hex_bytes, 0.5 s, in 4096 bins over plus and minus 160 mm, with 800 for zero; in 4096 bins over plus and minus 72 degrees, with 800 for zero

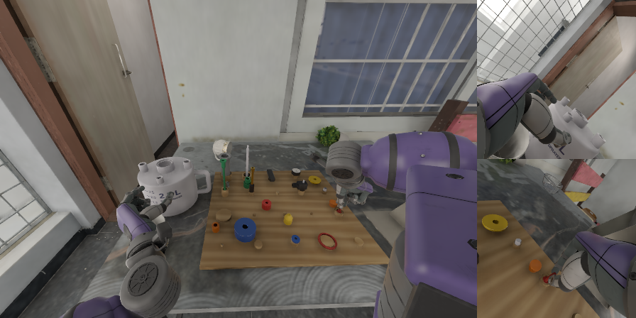R 333 387 371, 1 100 0, 93 -1 38, 0, tips 15 37 124, 16 55 125, 6 44 71, -10 40 63. L -219 294 321, 7 13 99, 98 19 -9, 41, tips 15 -8 125, 15 -86 126, 6 -44 75, -10 -40 66. Base. Head -48 31. Camera 442, 0 51 86, 100 0 0

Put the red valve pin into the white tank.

8E477760D7FF8027A2FFF8008008008008008008008017DA8008017CF80080080080080080092A800800800800800800800800800800800800800800800800800
